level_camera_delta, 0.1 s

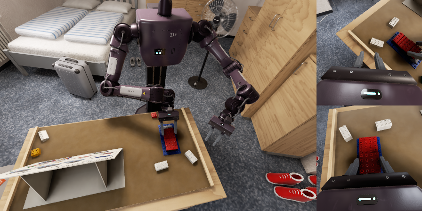R 95 722 407, 10 76 -65, -99 0 -15, 63. L 296 662 328, -40 77 -50, -78 -1 62, 32. Base. Camera 781, 4 77 64, 100 -5 0

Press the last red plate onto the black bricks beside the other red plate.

R500505501500500500490 L500500500 B500500500
